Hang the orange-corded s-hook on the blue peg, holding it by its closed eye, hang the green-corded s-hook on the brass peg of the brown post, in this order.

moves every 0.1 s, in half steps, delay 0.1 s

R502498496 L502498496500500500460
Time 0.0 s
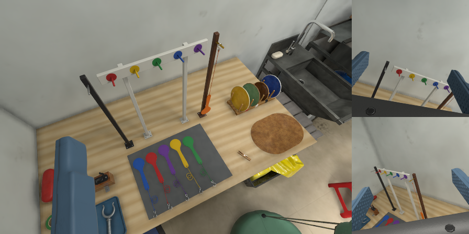C559 R641534348409507540540503592110e710635390 L463533258467507594592479534110e477633137

L509502505
L516508521498502500500
L528518540494504501500
L539526557492504503500
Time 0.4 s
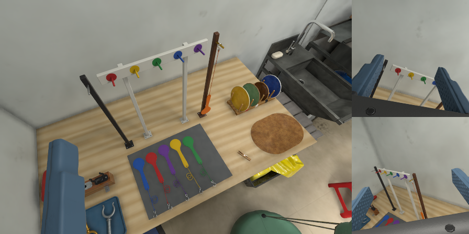C559 R641534348409507540540503592110e710635390 L465535262468508594592480533070e476633138

L547534570490506503500
R502496496 L554538579488508503500
L556540583488508501500
L556540583488506501500
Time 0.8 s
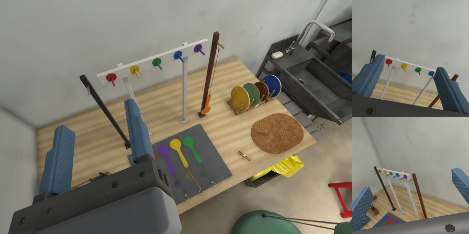C559 R641534348409507540540503592110e710635390 L476543278472515595594484530070e475632148

L556542583488506503500
L556540581488508503500
L558540585488510503500
L556540583488508501500
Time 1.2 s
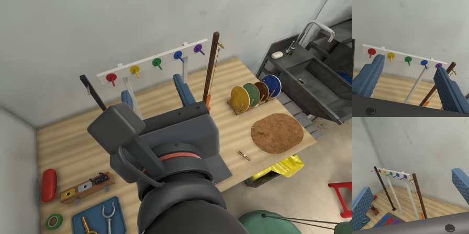C559 R641534348409507540540503591110e710634390 L489552297477523594596489526070e475631162

L556542583488508501500
L556540583490508503500
L556538581490508503500
L556540581490508503500
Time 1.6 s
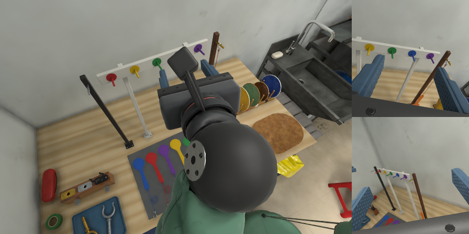C559 R641534348409507540540503591110e710634390 L501562317482531593597493521070e477630177

L556538581490508501500
L556540583488510501500
L556540583488510503500
L558542583490508503500
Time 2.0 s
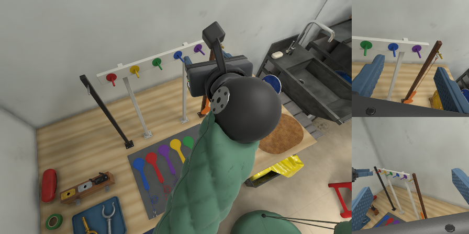C559 R641534348409507540540503591110e710634390 L514572335488539591599496515070e480629193

L556538581490508501500
L558540583490510501500
L552536577490508503500
L547532568492508503500
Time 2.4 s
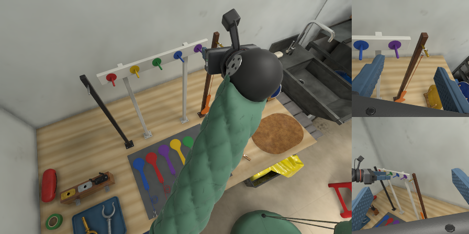C559 R641534348409507540540503591110e711634390 L526581354493546589600498509070e486627210

L539524551494506501500
L527516536496504500500
L516506519
L507500505500502500500
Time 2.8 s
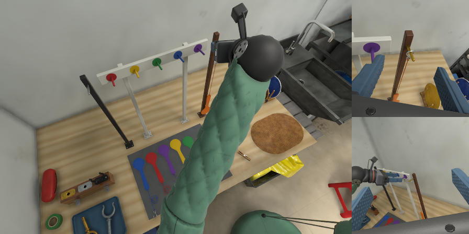C559 R641534348409507540540503591110e711633390 L534587365496550587600500505070e491626220

hold
hold
L502498496
hold
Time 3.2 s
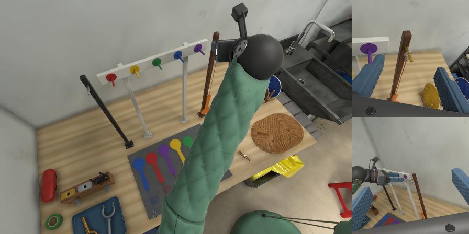C559 R641534348409507540540503591110e711633390 L534587366497550587600500504070e491626221

L502496496
L503494494
L503494492
hold
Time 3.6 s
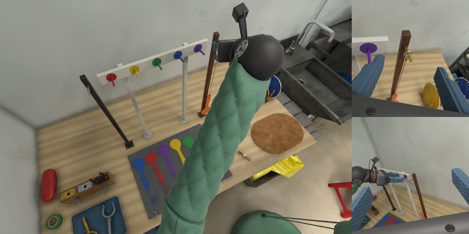C559 R641534348409507540540503592110e711633390 L534587366497550587600500504070e491626221

hold
hold
L505512508500492500500
L508528517498484500500
L510538523498478500500
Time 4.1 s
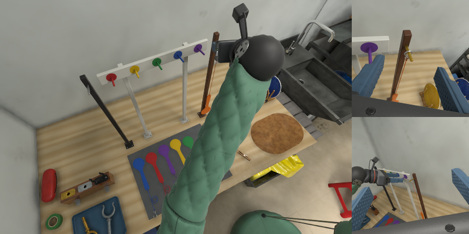C559 R641534348409507540540503592110e711633390 L534588366495550586600500506070e492627222

L510540523500476500500
L506542526500476500500
L500538526500476502500
L495536531500474502500
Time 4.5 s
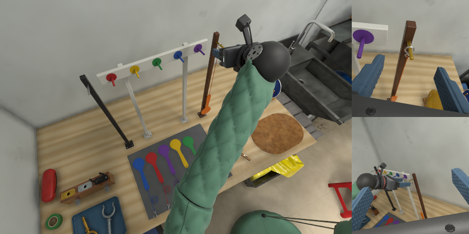C559 R641534348409507540540503592110e711633390 L536597372480551584597500523070e495628227

L487530531502476502500
L488520525502482500500
L491510515500488500500
L494502505500494500500
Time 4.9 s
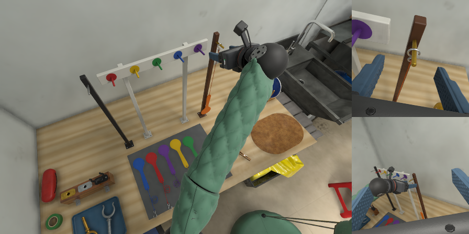C559 R641534348409507540540503592110e711633390 L534605379466550580592500539070e500630233

R501496494
hold
hold
hold
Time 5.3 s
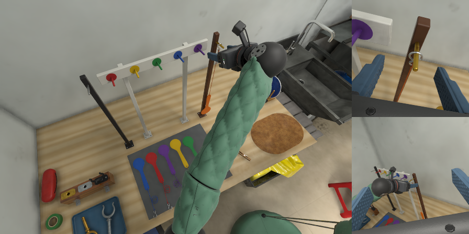C559 R641534348409507540540503591110e711633390 L533605380464550579591500542070e500629234

hold
L502496498
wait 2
L502496498500500500460
L502498500500500500460
L502500500500500500460
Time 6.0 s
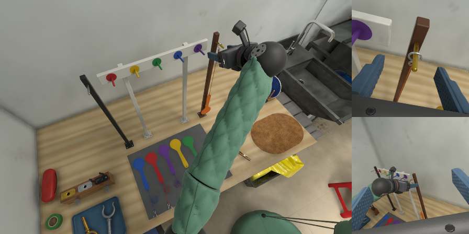C559 R641534348409507540540503592110e711633390 L533605381464550579591500541070e500629235

L500498498500500500460
L500496496500500500466
L502496496
hold
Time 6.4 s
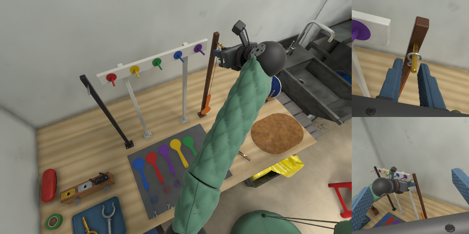C559 R641534348409507540540503592110e711633390 L533606381464550579591500541012e501629235

hold
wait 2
L501494494
L503490492
L507488485
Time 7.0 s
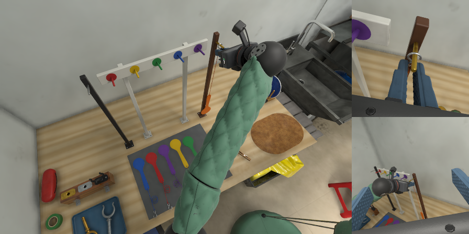C559 R641534348409507540540503592110e711633390 L533605381464550579591500541010e501629235

L512490477
L515492470
L515492464
L504492461
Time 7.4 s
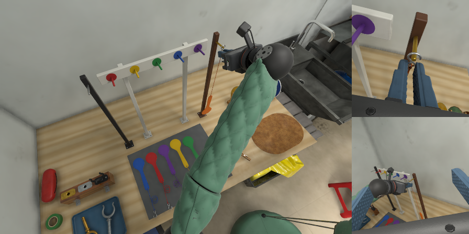C559 R641534348409507540540503592110e711633390 L535604376464550579591500541010e499629233

L490492459
L474492460
L460494462
L451496466
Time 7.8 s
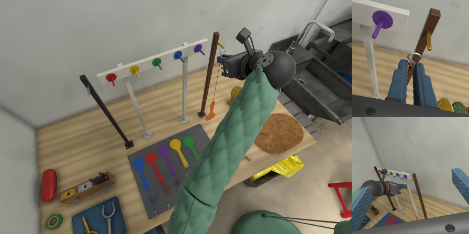C559 R641534348409507540540503592110e711633390 L532603368464550579591500541010e496630227

L449496469
L449496471
L451496472
L451496472
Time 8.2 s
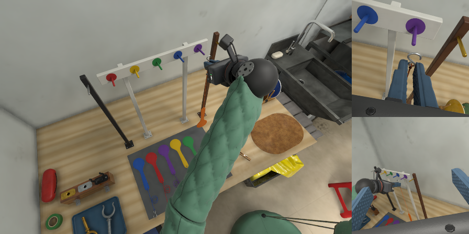C559 R641534348409507540540503592110e711633390 L520603363464550579591500541010e491632219

L449496471
L447496475
L446496481
L455498490
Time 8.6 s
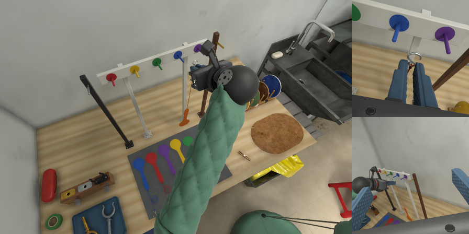C559 R641534348409507540540503592110e711633390 L508603358464550579591500541010e487633211

L467498495
L484498498
hold
hold
